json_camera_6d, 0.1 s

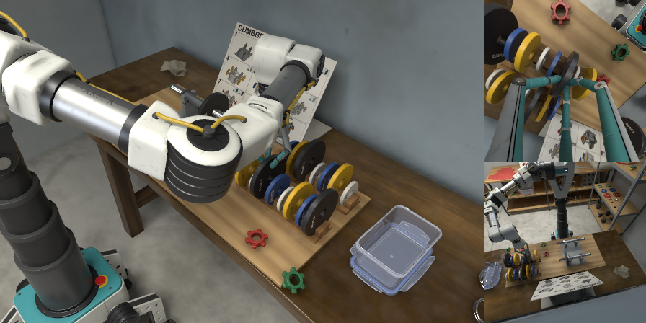R 65 0 993, 0 75 66, -70 -47 53, 4, tips 0 -15 198, 1 5 198, -3 5 197. Base. Camera 797, 0 -75 -66
{"arm": {"position": [0.065, 0.000, 0.993], "rotation": [-0.709, 0.464, -0.530, -0.705, -0.470, 0.531], "gripper": 0.004, "thumb": [0.000, -0.015, 0.198], "index": [0.001, 0.005, 0.198], "middle": [-0.003, 0.005, 0.197]}, "base": [0.000, 0.000, 0.000]}

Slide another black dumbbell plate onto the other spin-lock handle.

{"arm": {"position": [0.062, -0.044, 0.958], "rotation": [-0.709, 0.468, -0.527, -0.705, -0.466, 0.534], "gripper": 0.063, "thumb": [0.000, 0.023, 0.180], "index": [-0.041, -0.024, 0.167], "middle": [0.037, -0.022, 0.169]}, "base": [0.000, 0.000, 0.000]}
